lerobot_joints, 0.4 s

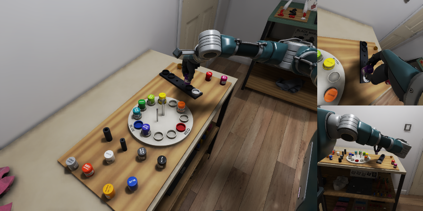R joints 44 63 -43 117 37 -97 79, 515 -321 129, 0 0 -100, 75 -66 0, 22, tips 15 28 124, 24 65 125, 6 65 125, -10 42 56, -22 41 51. Torso joints 692. Base. Camera 233 289 609, 42 -57 -71, -82 -58 -1
{"j1.pos": 44.2, "j2.pos": 63.3, "j3.pos": -43.3, "j4.pos": 117.0, "j5.pos": 37.2, "j6.pos": -97.0, "j7.pos": 79.1, "grip.pos": 23, "thumb_x.pos": 15.0, "thumb_y.pos": 27.8, "thumb_z.pos": 123.9, "index_x.pos": 24.0, "index_y.pos": 64.6, "index_z.pos": 125.4, "middle_x.pos": 6.4, "middle_y.pos": 65.4, "middle_z.pos": 125.0, "ring_x.pos": -10.3, "ring_y.pos": 42.1, "ring_z.pos": 56.1, "little_x.pos": -21.8, "little_y.pos": 41.4, "little_z.pos": 50.9, "t1.pos": 691.6, "forward.pos": 0.0, "left.pos": 0.0, "turn_left.pos": 0.0}

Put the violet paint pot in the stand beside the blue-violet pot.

{"j1.pos": 52.7, "j2.pos": 50.6, "j3.pos": -49.5, "j4.pos": 122.7, "j5.pos": 35.2, "j6.pos": -113.3, "j7.pos": 86.8, "grip.pos": 8, "thumb_x.pos": 17.8, "thumb_y.pos": 54.5, "thumb_z.pos": 113.9, "index_x.pos": 21.6, "index_y.pos": 49.8, "index_z.pos": 120.4, "middle_x.pos": 5.8, "middle_y.pos": 51.3, "middle_z.pos": 119.0, "ring_x.pos": -10.2, "ring_y.pos": 43.7, "ring_z.pos": 55.5, "little_x.pos": -21.3, "little_y.pos": 41.2, "little_z.pos": 50.7, "t1.pos": 691.6, "forward.pos": -0.1, "left.pos": -0.2, "turn_left.pos": 0.0}
